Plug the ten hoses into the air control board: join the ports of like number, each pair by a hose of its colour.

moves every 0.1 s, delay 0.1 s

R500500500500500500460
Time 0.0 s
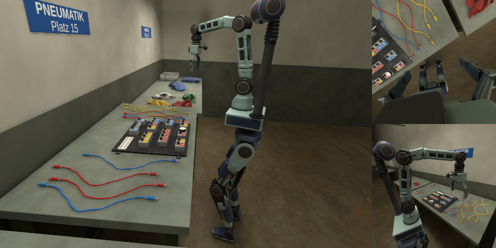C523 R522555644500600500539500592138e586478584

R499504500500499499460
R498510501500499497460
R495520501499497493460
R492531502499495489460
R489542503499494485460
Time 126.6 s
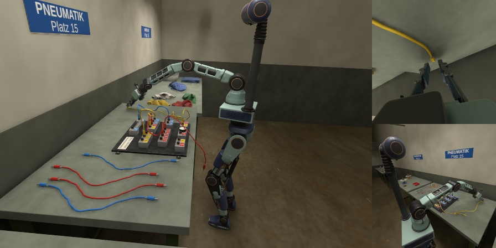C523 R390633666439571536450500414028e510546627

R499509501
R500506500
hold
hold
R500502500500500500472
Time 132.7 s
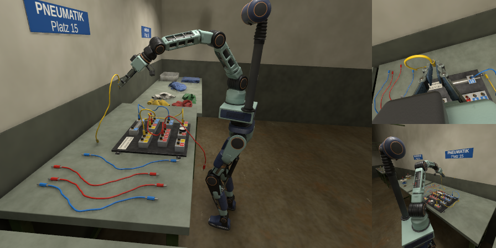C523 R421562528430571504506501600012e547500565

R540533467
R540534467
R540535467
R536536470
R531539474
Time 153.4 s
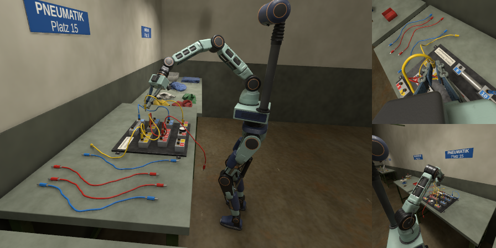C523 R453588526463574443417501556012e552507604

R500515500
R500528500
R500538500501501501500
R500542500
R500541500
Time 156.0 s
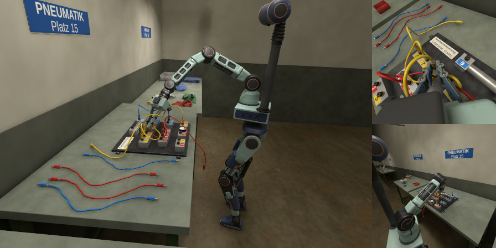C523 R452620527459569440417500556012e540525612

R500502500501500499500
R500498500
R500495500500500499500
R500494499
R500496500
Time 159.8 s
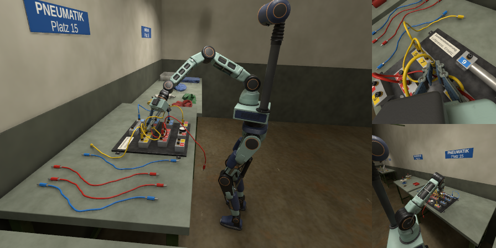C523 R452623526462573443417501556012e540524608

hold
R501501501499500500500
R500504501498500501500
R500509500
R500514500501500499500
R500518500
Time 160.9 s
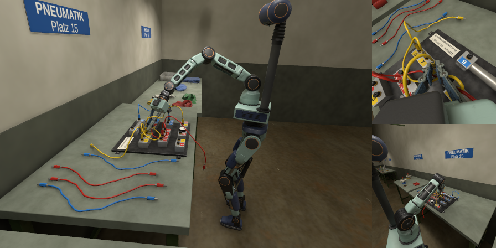C523 R453623526461571442417500556012e539526609

R500512500501500498500
R500504500500500499500
R500501500500500499500
R500500500
R500499500
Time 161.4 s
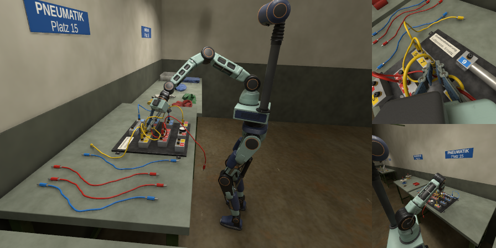C523 R453623526461571442417501556012e539526610

hold
hold
R500499500500500500516
hold
hold
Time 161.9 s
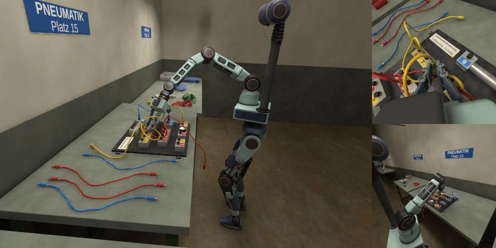C523 R453623526461571442417500556020e540525610

hold
hold
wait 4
R501497502
R503492504
R505484506
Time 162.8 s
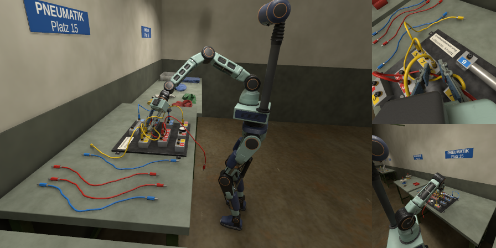C523 R453622526461571442417500556028e540524610

R507477506e512480503
R510470503e516475500
R513467499e518473499
R516466494e519473496
R518467490
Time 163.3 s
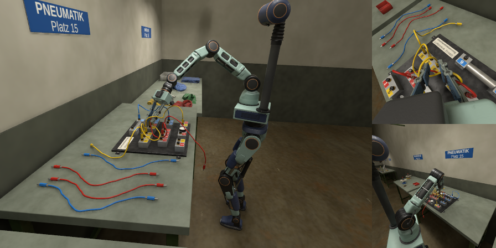C523 R458609528461571442417500556028e547514611

R518471488
R516475489
R511482492
R507488495
R504494498
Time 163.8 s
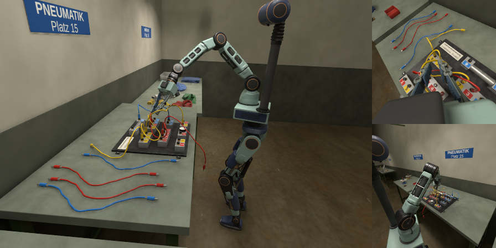C523 R466594522461572442417500556027e557502607

R502497499
R500499500499500500500
R500499500
hold
R499499502
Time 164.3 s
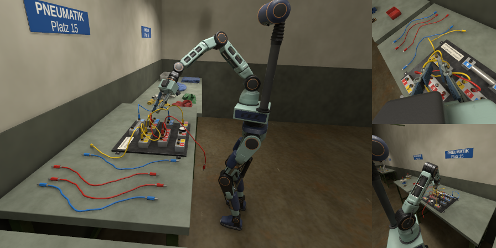C523 R466594522461571442417501556026e557502607

R497498505
R494497511
R491497516
R488497520
R487497522
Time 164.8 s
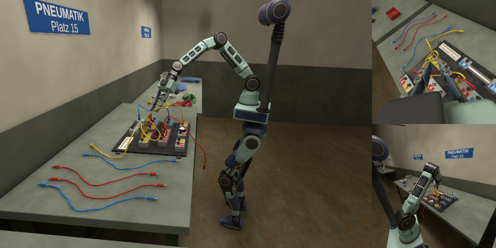C523 R463592528461571442417501556028e556503611

R487497520
R489497517
R492498513
R495499508
hold
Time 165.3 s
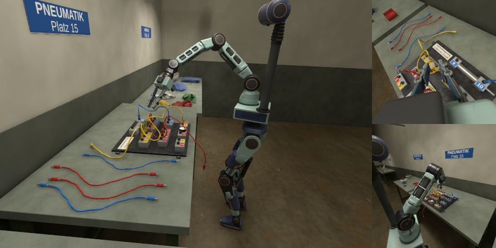C523 R458591536461571441417501556028e555504615

R499501501
hold
hold
R503498496501502498500
R507497491503505495500
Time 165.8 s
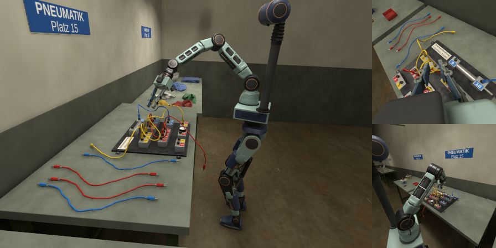C523 R457591537461571442418501557028e555505616

R514494483505509491500
R519491477507513487500
R524489472509517485500
R528487468510520484500
R530486466510523485500
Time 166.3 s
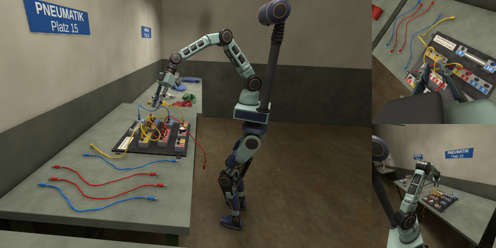C523 R468586524468586461437511577028e564497589

R531488466510524486500
R534492467508526488500
R538498469507527490500
R542504473505528491500
R544509476504528493500
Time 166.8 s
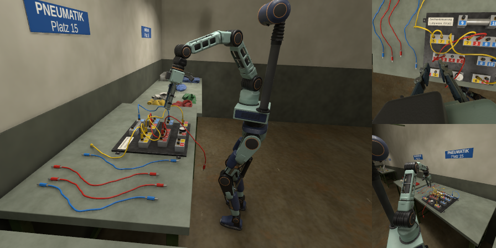C523 R485583507476596485478510597028e571498570

R545512478504528495500
R548514478504529496500
R549515479503529498500
R546516482504529501500
R544518488504529503500
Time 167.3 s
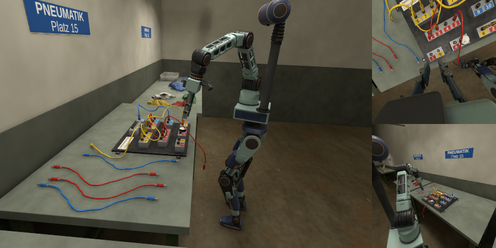C523 R513591494479598506537502593028e585500553

R542522494505528504500
R538527504506528506500
R534531511506528508500
R531532515507526509500
R530534517509525510500
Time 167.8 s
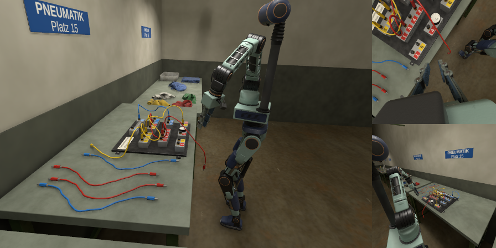C523 R532604495476594525575501566028e596504543

R527534515510524512500
R522534513510522512500
R516533510508517511500
R510533507507513509500
R505533505505508506500
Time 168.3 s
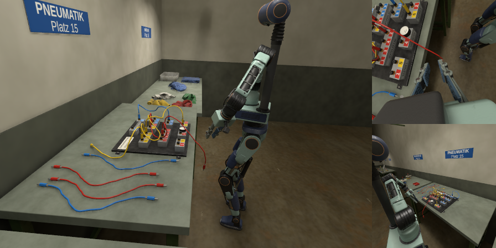C523 R544624502473581553594511531028e607522526

R501533503502504503500
R499532502
R499531502
R500530502
R500529502
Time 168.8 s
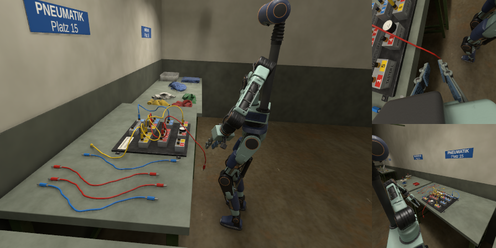C523 R545642504473579556595513527028e605534520

R499529503
R499530502
R499531503
R499530502500500500500
R499527502
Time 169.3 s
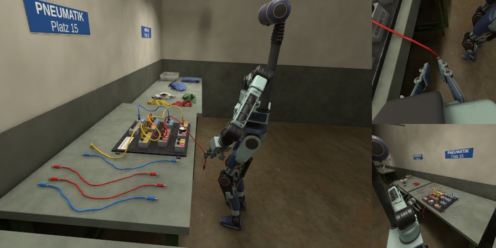C523 R544657505473579556595513528028e604542518

R500522502
R500515502
R500510501
hold
hold
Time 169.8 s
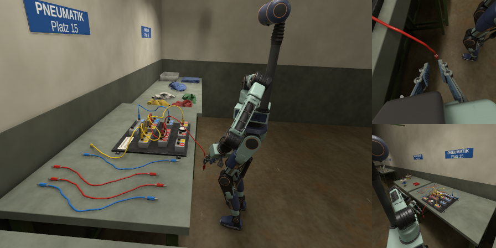C523 R544666506473579556595513528028e602550516

R500500500
hold
R500501500
R500504502
R499509506
R498516510
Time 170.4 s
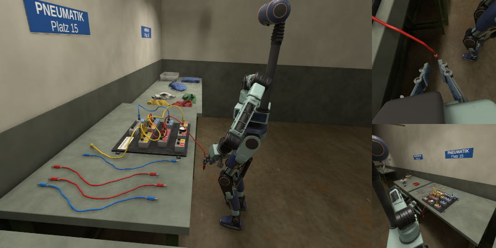C523 R544668507473579556595513528028e602551516

R498521513500499501500
R498523514
R497521514
R496516510
R496512509
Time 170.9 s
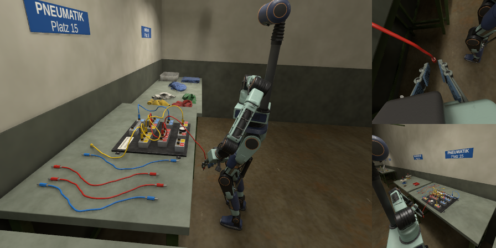C523 R543679513472578556595514528028e602556515

R497508506
R498505504
R499503502
R500501501
hold
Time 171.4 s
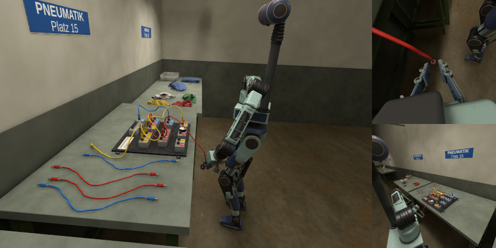C523 R542682516472578556595514528028e601559515

hold
R500500500500500500472
hold
hold
hold
hold
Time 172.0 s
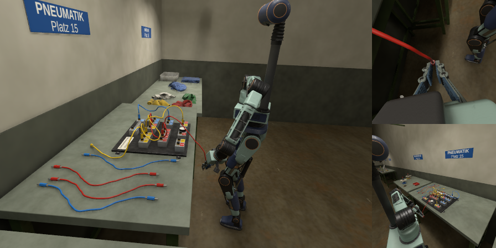C523 R542682516472578556595514528011e601559515

hold
hold
hold
R500493499
R500484499
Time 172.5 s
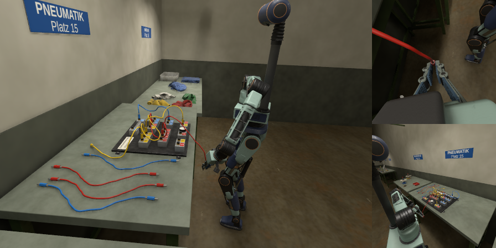C523 R542682516472578556595514528011e601559515

R500470499
R499458499
R499449499499498498500
R500446500498495495500e497447516
R500448500496491491500e492442523
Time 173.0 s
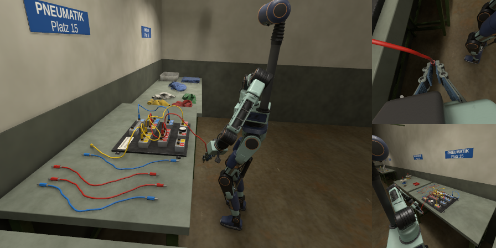C523 R541664515472580554595513530011e603543518

R499452501493487487500
R498458502491482485500
R497461503490479484500
R494461505490477485500
R490462507490476486500
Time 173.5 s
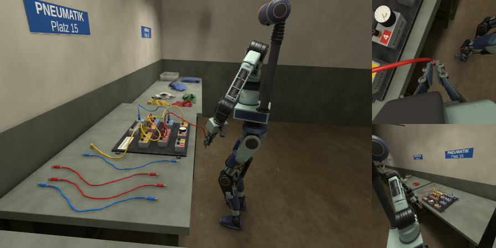C523 R541638516479592533583499555011e597510537

R486462511492474487500
R482463514493472489500
R479463515494471491500
R476462516496470493500
R476463518497470495500
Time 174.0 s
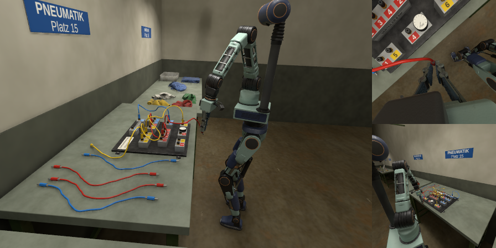C523 R531615524489599508539497592011e587490568

R477466520497470496500
R478470525497469497500
R478475530498469499500
R478480534497469501500
R479484538497469502500
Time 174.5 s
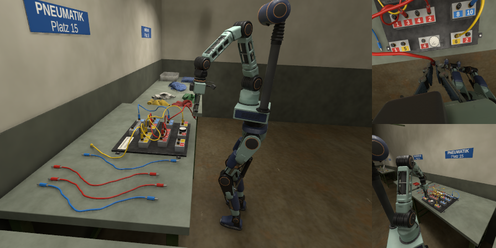C523 R519598538492600497483502599011e587484585

R480486541496469503500
R480489541495470504500
R482495541493471506500
R484501541491472507500
R486508539490473508500
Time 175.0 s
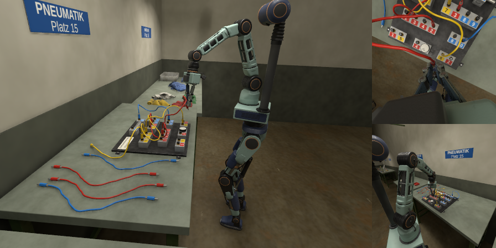C523 R510593558490598484436506577011e589482597

R488514535488473510500
R492522527487474511500
R495527520486477511500e478511528
R497529511488482510500
R499529505490486509500
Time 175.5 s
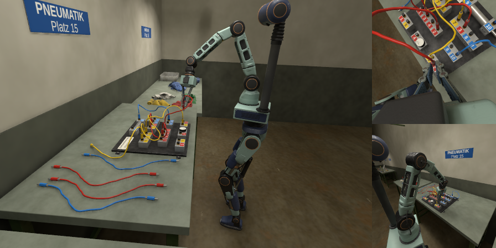C523 R505602575486589456408504538011e582484612

R500524502494491506500
R501518500497496503500
R500512500
R500507500
R500503500
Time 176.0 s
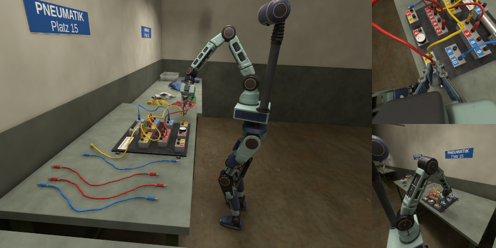C523 R505614576485582445403498524011e573491622

hold
hold
R501503501499499501500
R501506502
R501508501
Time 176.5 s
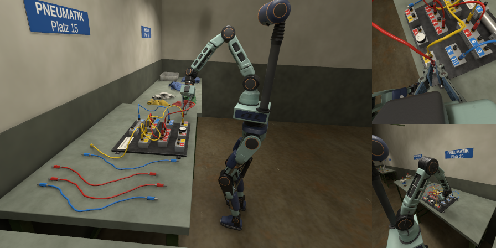C523 R505615577485582445403498523011e572492623

R501508500
R500507500
R500506500
R500506500
R500505500
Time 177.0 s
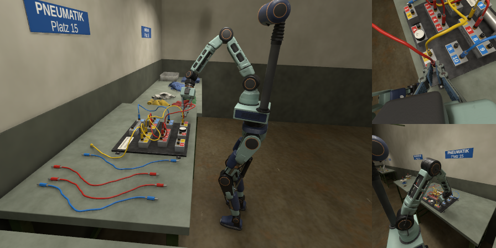C523 R505619577485582444403498523011e570494625

R500505500
R500506500
hold
hold
R500509499502501500500
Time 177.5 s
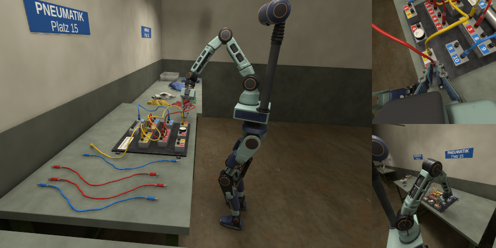C523 R505620577485581444403497523011e569495626

R500514499
R500517499502500499500
R500518499
R500518499503500499500
R500520499
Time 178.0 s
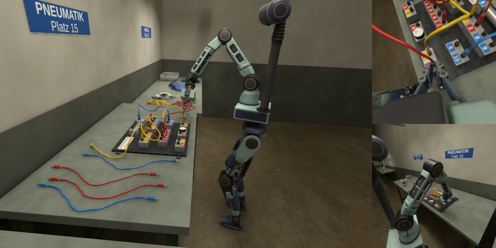C523 R505622577484581444403497523011e568496627

hold
hold
R500512499503500498500
R500505499502500499500
R500501500
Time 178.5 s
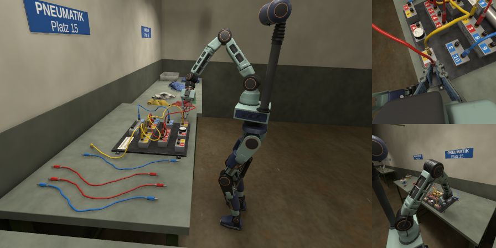C523 R505622577484581443403497523011e568496627

R500498500501501500500
hold
R500498500500500500500
hold
hold
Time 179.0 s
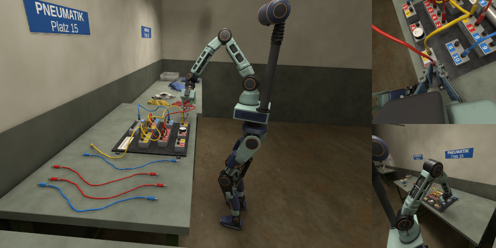C523 R505622577484581444403498524011e569496627

R500498500500500500517
hold
hold
hold
hold
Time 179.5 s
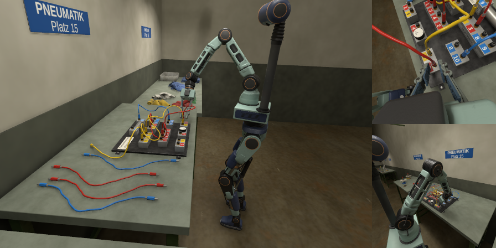C523 R505621577484581444403498524028e569495626

hold
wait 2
R501494504
R502486508
R504474514501499501500
R504465518504498503500
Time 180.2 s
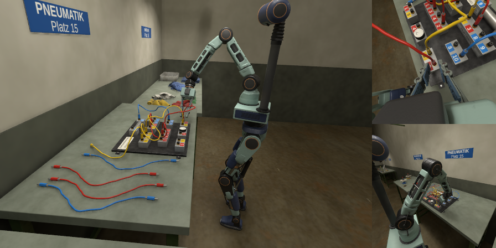C523 R506617579484581444403498524028e574491625

R498459520509497505500
R490459520513495507500
R475466520518492509500
R462476520522490510500
R448485521524489511500
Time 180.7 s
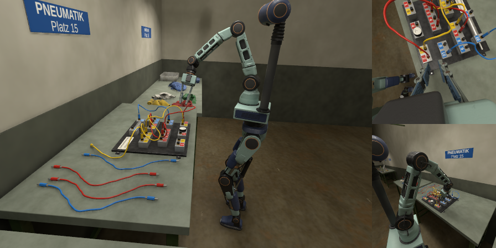C523 R502598589479589460402483514028e587483616

R443491521524489510500
R439494523526489510500
R439494523526489509500
R440495522526489508500e467520475
R440495523527490507500
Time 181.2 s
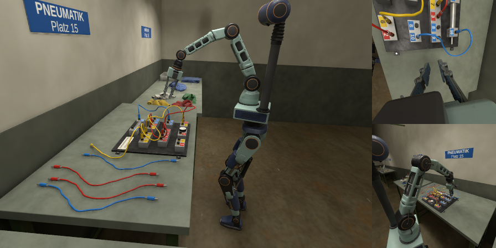C523 R472592602468595498407469482028e574489609

R439495522528490506500
R440496523527490505500
R439497524528490504500
R440497523528490503500
R446498519525492501500
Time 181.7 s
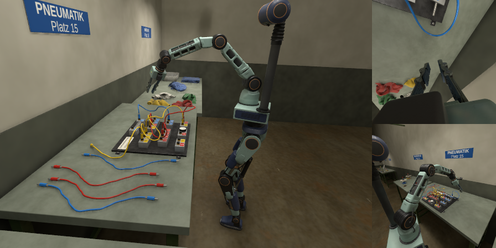C523 R440588617459583537415480451028e553506596

R455498517522493501500
R468500512516495501500
R479501507510497501500
R490502503505498501500
hold
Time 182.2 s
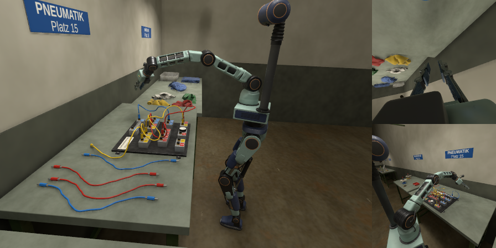C523 R419587625454567559421500438028e538531591

R500500500
hold
hold
B500501500
B500504500
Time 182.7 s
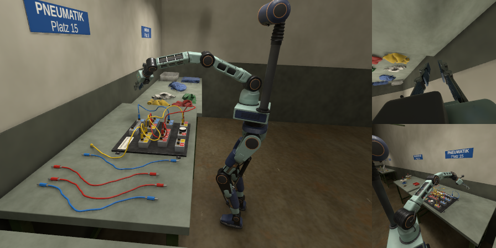C523 R418587625453566559422500438028e538530591

B499507500
B499509500
B498511500
B498513500
B498516500
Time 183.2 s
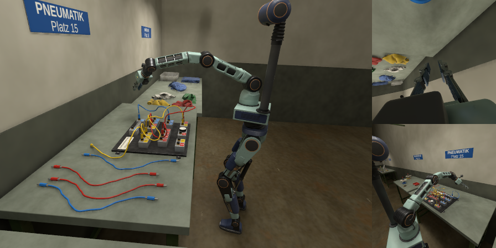C523 R417587620453566559422500438028e537530586

B497519500
B497521500
B496522500
B496525500
B496527500
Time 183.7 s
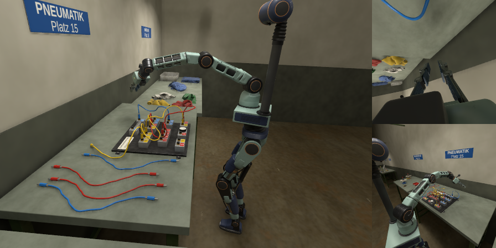C523 R414587609453566559422500438028e534530574

B496529500
B496530500
B495531500
B495533500
B495534500
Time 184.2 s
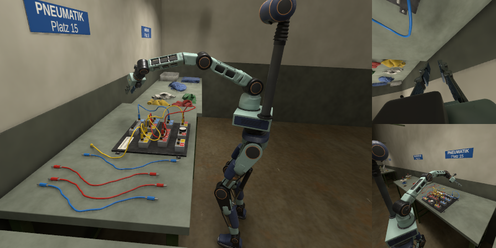C523 R410587594453566559422500438028e530530561

B494536500
B494538500
B494539500
B494539500
B494538500
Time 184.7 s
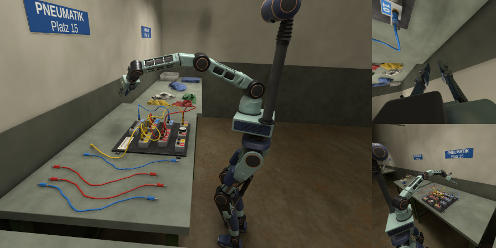C523 R405587572453566559422500438028e524530537

B494539500
B494539500
B494540499
B494540499
B494540500
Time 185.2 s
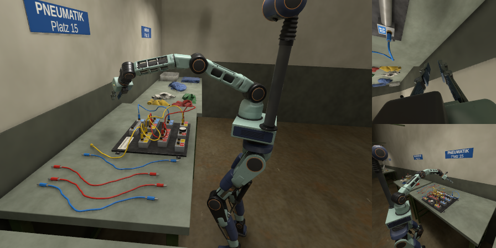C523 R400587551453566559422500438028e519530516

B494538500
B494537500
B495537500
B495537500
B495536500
